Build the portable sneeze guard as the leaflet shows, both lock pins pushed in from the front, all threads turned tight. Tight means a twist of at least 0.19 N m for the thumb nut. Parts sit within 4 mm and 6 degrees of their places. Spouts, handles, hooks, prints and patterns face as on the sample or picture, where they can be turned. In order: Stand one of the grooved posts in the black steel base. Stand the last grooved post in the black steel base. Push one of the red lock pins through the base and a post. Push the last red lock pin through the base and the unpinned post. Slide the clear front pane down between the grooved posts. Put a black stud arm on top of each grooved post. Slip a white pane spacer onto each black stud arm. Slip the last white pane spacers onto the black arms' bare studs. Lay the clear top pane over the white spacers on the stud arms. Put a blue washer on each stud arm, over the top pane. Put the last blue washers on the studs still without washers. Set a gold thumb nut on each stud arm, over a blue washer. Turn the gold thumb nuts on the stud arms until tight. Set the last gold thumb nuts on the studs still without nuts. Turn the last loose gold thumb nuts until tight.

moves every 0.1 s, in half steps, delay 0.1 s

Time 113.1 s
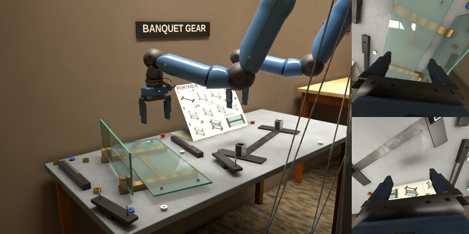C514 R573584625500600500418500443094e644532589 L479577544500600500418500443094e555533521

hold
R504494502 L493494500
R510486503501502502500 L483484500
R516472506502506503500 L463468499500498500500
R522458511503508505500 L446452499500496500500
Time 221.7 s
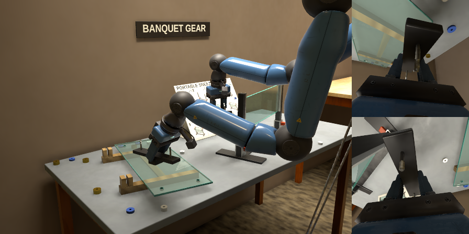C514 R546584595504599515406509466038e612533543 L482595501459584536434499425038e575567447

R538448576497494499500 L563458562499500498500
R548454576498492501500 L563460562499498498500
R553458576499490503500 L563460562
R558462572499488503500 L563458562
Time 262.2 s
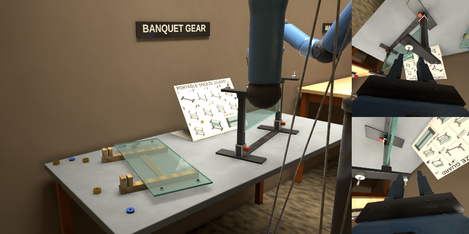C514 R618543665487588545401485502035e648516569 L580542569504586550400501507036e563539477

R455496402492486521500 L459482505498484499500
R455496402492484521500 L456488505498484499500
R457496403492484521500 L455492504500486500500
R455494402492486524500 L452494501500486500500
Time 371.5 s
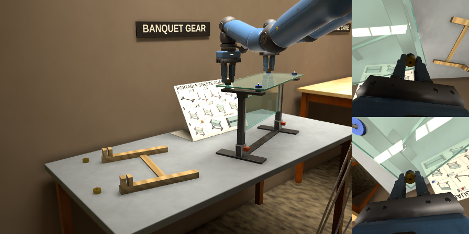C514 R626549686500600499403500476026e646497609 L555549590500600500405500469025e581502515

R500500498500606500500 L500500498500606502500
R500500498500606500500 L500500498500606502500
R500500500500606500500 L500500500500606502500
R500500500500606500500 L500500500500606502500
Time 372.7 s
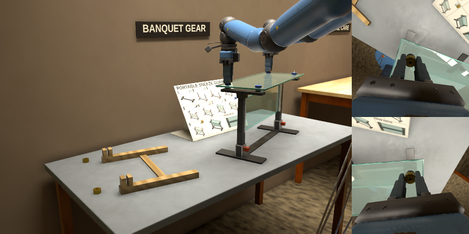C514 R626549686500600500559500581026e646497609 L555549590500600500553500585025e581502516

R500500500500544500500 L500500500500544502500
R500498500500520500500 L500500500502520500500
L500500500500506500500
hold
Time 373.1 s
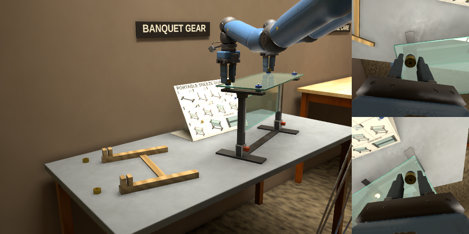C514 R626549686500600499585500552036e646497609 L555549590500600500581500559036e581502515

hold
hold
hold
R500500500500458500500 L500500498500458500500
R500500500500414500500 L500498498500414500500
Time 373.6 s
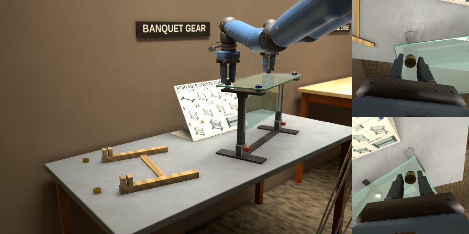C514 R626549686500600500586500552036e646497609 L555549590500600500582500558036e581502516

R500500498500400500500 L500498500500400500500
R500498498500400500500 L502498500502400500500
R500498500500400500500 L502500500500400500500
R502498500500400500500 L500500498500398500500
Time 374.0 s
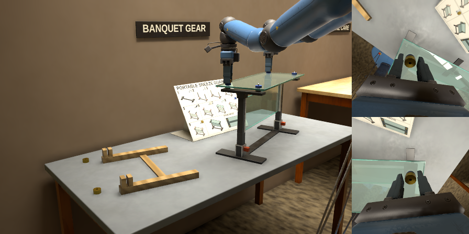C514 R626549686500600500532500595036e646497609 L555549590500600500525500597036e581502515

R502500500500398500500 L500498500500398500500
R500500500500398500500 L500500500500400500500
R500500498500400500500 L500500500500400500500
R500500498500400500500 L501500498500400500500
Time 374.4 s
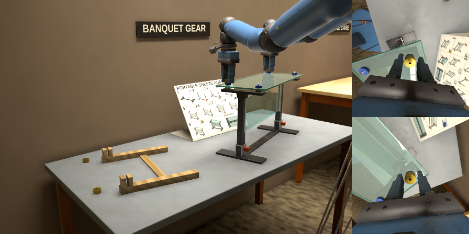C514 R626549686500600500457500590036e646497609 L555549590500600500450500587036e581502515

R500500498500400500500 L501500498500400500500
R500498500500400498500 L500498500500398500500
R502498500500400498500 L500498500500398500500
R502500500498398500500 L500500500500400500500
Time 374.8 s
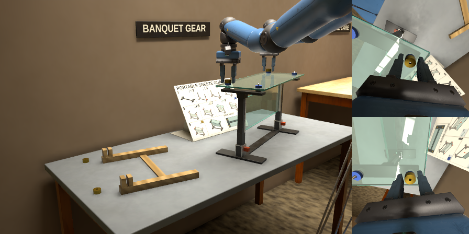C514 R626549686500600500406500535036e646498609 L555549590500600500404500527036e581502515

R502500500498398500500 L500500500500400500500
R500498500500400500500 L500498500500400500500
R500498498500400500500 L500498498500400500500
R500500498500400500500 L500500498502400500500
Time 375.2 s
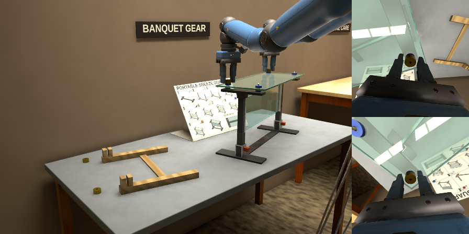C514 R626549686500600500408500460036e646497609 L555549590500600500412500453036e581502516

R500498500500400500500 L500500500502398500500
R500498500500398500500 L502500500500398500500
R500500500500398500500 L502498500500400500500
R500500500500400500500 L500498500500400500500
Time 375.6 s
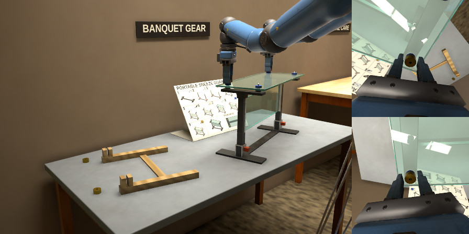C514 R626549686500600500462500407036e646497609 L555549590500600500470500405036e581502515

R500498498500400500500 L500500498500400500500
R500498498500398500500 L500500498500398500500
R500500498500400500500 L500500500500398500500
R500500500500404500485 L500498500500404500486
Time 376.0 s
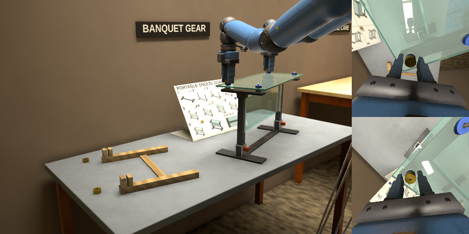C514 R626549686500600500538500407036e646497609 L555549590500600500544500410036e581502515

R502500500500428500500 L502498500500430500500
R502498500500458500500 L500498500502458500500
R500498500500480500500 L500500500502480500500
L500500498500494500500
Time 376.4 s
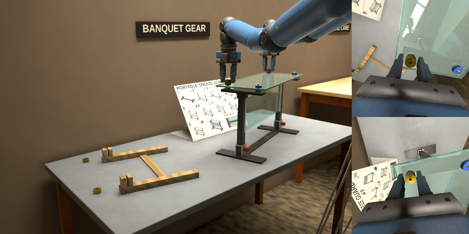C514 R626549686500600500580500440025e646497609 L555549590500600500584500446034e581502515

hold
R500498500500500500496
L500500500500500500494
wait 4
R500498498
hold
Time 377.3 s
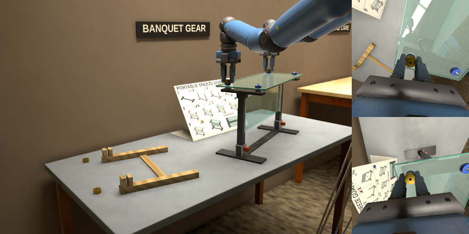C514 R626549686500600500582500443025e646497609 L555549590500600500586500449027e581502515

hold
R500498498500544500500 L500500498500542500500
R500498498500586500500 L500500498500586500500
R500498498500600500500 L500500498500600500500
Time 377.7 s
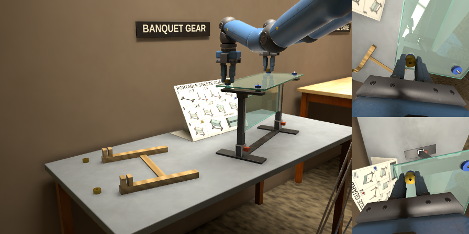C514 R626549686500600500579500439025e646497609 L555549590500600500584500445027e581502515

R500498498500600500500 L500500500500600500500
R500498498500600500500 L500500500500600500500
R500498500500600500500 L500500498500600502500
R500498500500602500500 L500500498500602502500
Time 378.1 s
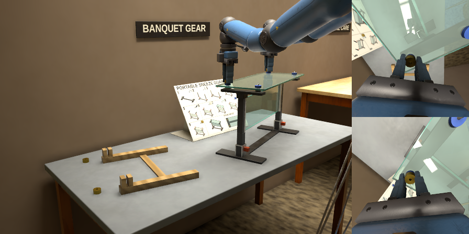C514 R626549686500600500516500401025e646498609 L555549590500600500523500403027e581502515

R500498498500602500500 L500500500500602500500
R500498498500600500500 L500500500500600500500
R500498498500600500500 L500500500500600500500
R500498498500600500500 L500500498500600500500
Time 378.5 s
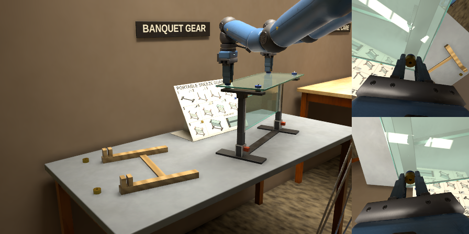C514 R626549686500600500435500424025e646497609 L555549590500600500441500419027e581502515

R500498500500600500500 L500500498500600502500
R500498500500602500500 L500500498500602502500
R501498498500602500500 L500500500500602500500
R500498498500600500500 L500500500500600500500
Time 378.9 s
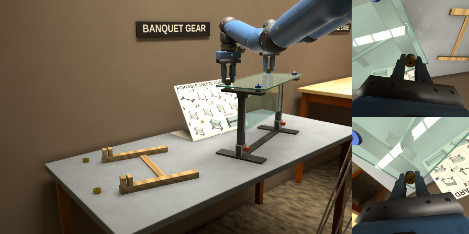C514 R626549686500600500400500491025e646497609 L555549590500600500401500484027e581502515

R500498500500600500500 L500500500500600500500
R500498498500600500500 L500500498500600500500
R500498498500602500500 L500500498500602502500
R500498498500602500500 L500500498500602502500
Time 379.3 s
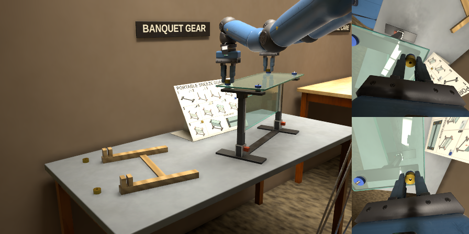C514 R626549686500600500422500563025e646497609 L555549590500600500417500556027e581502516

R500498500500600500500 L500500500500600500500
R500498500500600500500 L500502500500600500500
R500498498500602500500 L500500500500600500500
R500498498500602500500 L500500498500602500500
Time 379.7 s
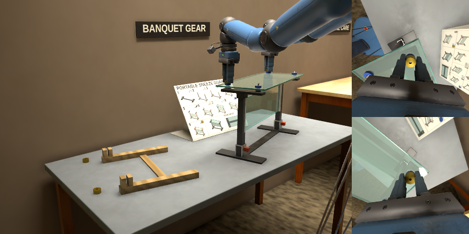C514 R626549686500600500478500598025e646497609 L555549590500600500471500596027e581501516

R500498500500602500500 L500502498500602500500
R500498500502602500500 L500500500500602500500
R500498498500492500510 L500498498500492500510
hold
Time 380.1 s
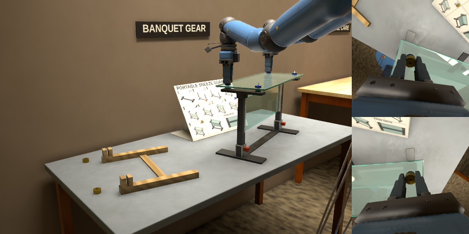C514 R626549686500600500559500581027e646498609 L555549591500600500554500584025e581501516

hold
hold
hold
L500500500
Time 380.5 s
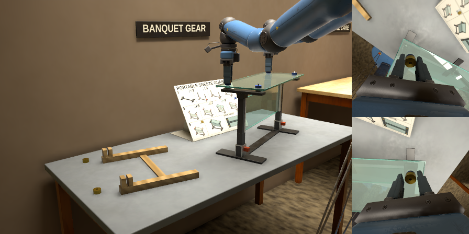C514 R626549685500600499540501592036e646497609 L555549590500600500534500594036e581502515

R502500500500500500506 L500500500500500500506
hold
hold
hold
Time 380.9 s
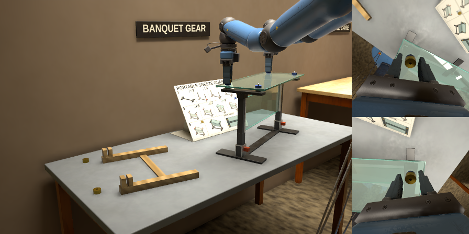C514 R626549685500600499540501592042e646497609 L555549590500600500534500594042e581502516

R500498500500462500500 L502498500500460500500
R500498500500424500480 L502500500500422500480
R500500500500412500500 L500500500500412500500
R500500500500418500500 L500500500500416500500
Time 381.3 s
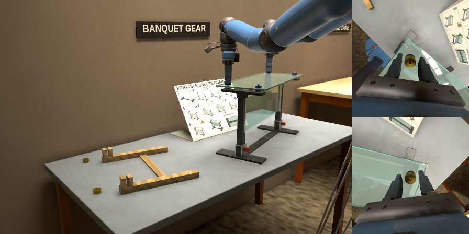C514 R626549686500600499512501599042e646497609 L555549590500600500505500600042e581502516

R500498500500450500500 L500498500500448500500
R500498498500482500500 L500498500500482500500
hold
L500498500500500500494
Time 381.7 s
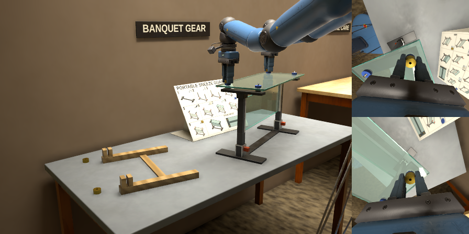C514 R626549686500600500473501596026e646497609 L555549590500600500465500594026e581501516

R500498498500500500494
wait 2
R500498498500538500500 L502498500500538500500
R500498498500568500500 L502498500500568500500
R502498500500552500500 L501498498500550500500
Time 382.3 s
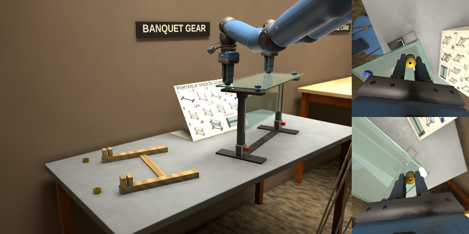C514 R626549686500600500475501597026e646497609 L555549590500600500469500595026e581501516

R502498500500522500500 L501498498500520500500
hold
hold
R500500500500504500515 L501498498500504500516
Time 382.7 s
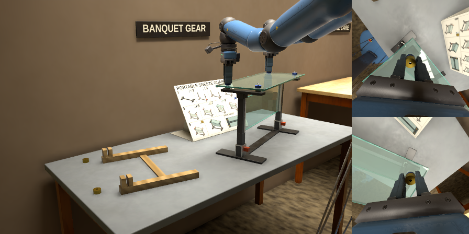C514 R626549685500600499504501600027e646498609 L555549590500600500496500600026e581502516

hold
hold
R502500500500502500500
L500500500
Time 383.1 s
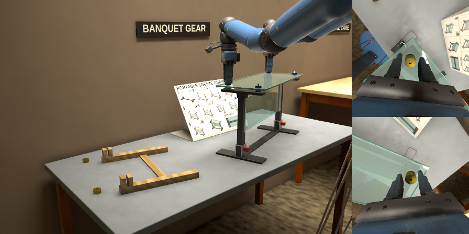C514 R626549685500600499505501600042e646497609 L555549590500600500497500600042e581502515

R500498500
hold
hold
hold
R500486498 L500490498
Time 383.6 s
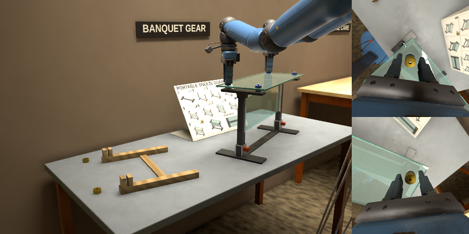C514 R626549686500600499506501600042e646497609 L555549590500600500498500600042e581502516

R495472497502498500500 L500478498
R482460494504492499500 L492466494500496500500
R466456488507484496500 L485460487502492500500
R446464480511478495500 L474468478501486498500
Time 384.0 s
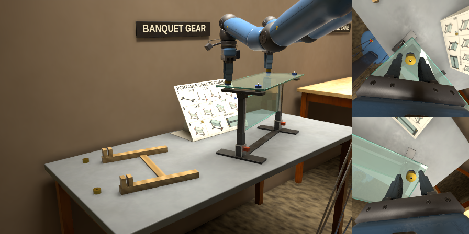C514 R625545685500600500504500600042e645498608 L555546590500600500497500600042e581501516

R432478474513472493500 L466484471501478498500
R427486471515468492500 L463500466502474500500
R427492471515468494500 L463514460500474500500
R429492470515468494500 L469528456498474499500
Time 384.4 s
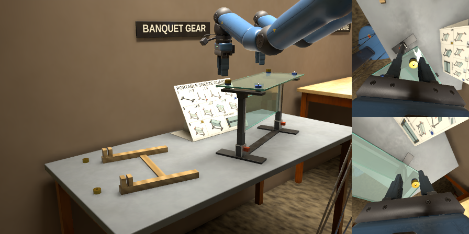C514 R612538681504599509485491599042e637503603 L549540585501600502484498599042e577505512

R430492468515470494500 L474540455498474499500
R430492468515470494500 L483552457498476500500
R430492468515468494500 L490558459498478500500
R430490466515468494500 L500564465498478499500
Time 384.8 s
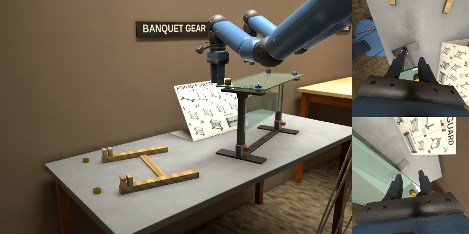C514 R594537673504597524459480589042e629510595 L542549575501600501463500593042e575514505

R429492464515470494500 L505570472498480499500
R430492466515470494500 L509572477498482500500
R432492465515468494500 L512572481498482500500
R434490465515470494500 L513572485500484500500
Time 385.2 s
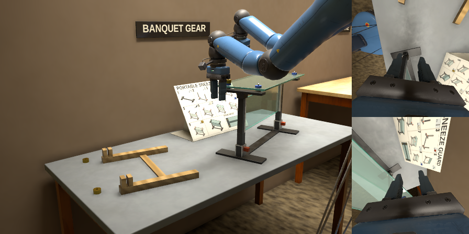C514 R578535665502593536438473574042e622514587 L542565568502600499449501586042e577523499

R431490463515470494500 L513572486500484502500
R431490463515470494500 L513570486500484502500
R436490464516470496500 L513568486500486502500
R450492473512476497500 L512554491502488501500
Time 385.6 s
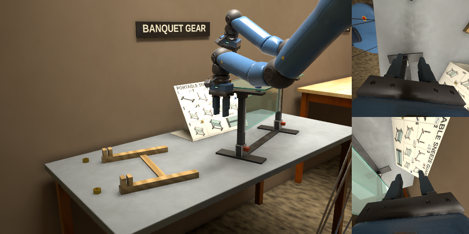C514 R565533659497589545423469556042e616516580 L545579565501600499439501580042e580528494

R467496483508486498500 L509534496502492501500
R485498491504494499500 L505516497
hold
hold
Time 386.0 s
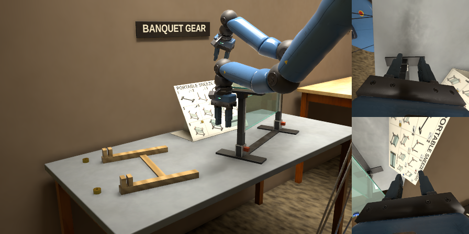C514 R555532653492585551415467541042e614517576 L547589563500600500433500575042e582531491

hold
hold
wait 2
B503501502
B506502505
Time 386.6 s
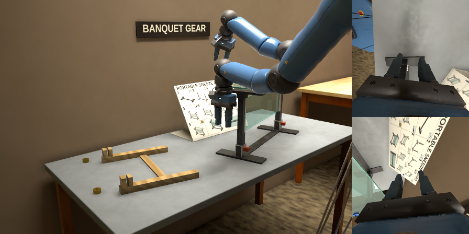C514 R555532653492585551415467541042e614517576 L547589563500600500433500575042e582531491

B509504507
B511505509
B514506511
B516507514
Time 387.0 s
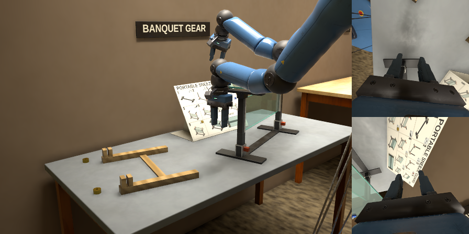C514 R550532652491585551414467540042e608517576 L543589562500600500432500574042e578531491

B519509516
B521510517
B523510519
B524511521
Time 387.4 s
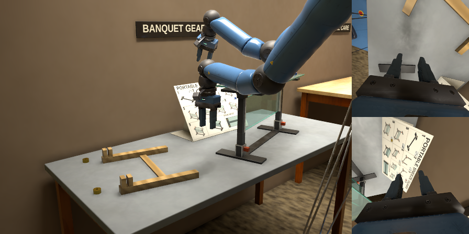C514 R531532648488585551413467535042e594517575 L528589558500600500429500570042e568531488

R498500500 B526512522
B528513523
B530513525
B531514526
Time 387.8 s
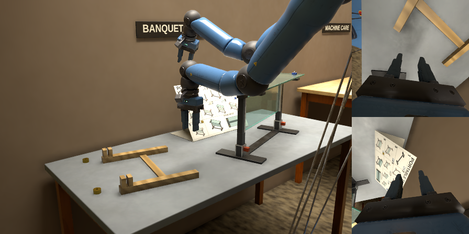C514 R510532642485585550411467530042e575517572 L513589552500600500425500566042e555531484

B531514526
B531514526
B532514527
L502498500 B532515527
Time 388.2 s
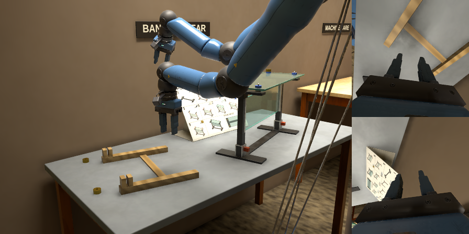C514 R478532631481585548408467522042e552517568 L489589541500600500419500559042e539531478

B532515527
B532515527
B531514526
B530513525
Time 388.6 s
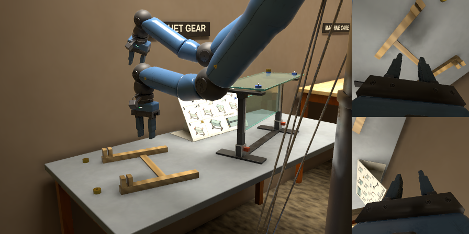C514 R450532618477585546407467514042e528517561 L468589529500600500414500552042e523531471

B529513524
B528513523
B526512522
B524511521
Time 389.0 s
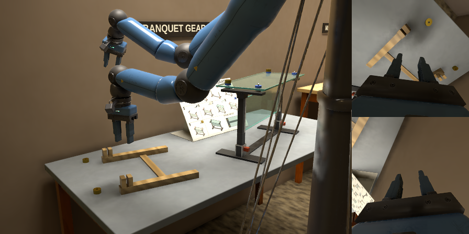C514 R428532606474585545406467508042e508517553 L452589519500600500411500546042e510531463

B522510519
B520509517
B518508515
B516506513
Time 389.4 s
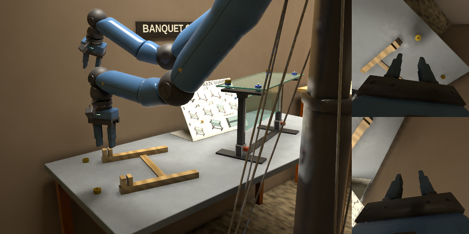C514 R408532593471585543406467502042e493517546 L438589508500600500408500540042e500531456

B513505511
R502498500 B510504509
B508504506
B505502504
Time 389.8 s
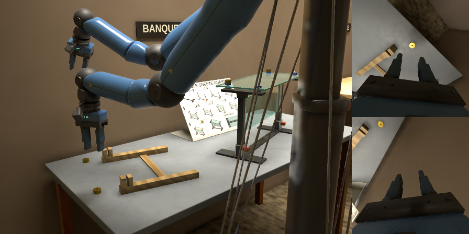C514 R397532585470585542406467498042e484517542 L430589501500600500407500537042e494531452

hold
hold
hold
R502502500 L502502500
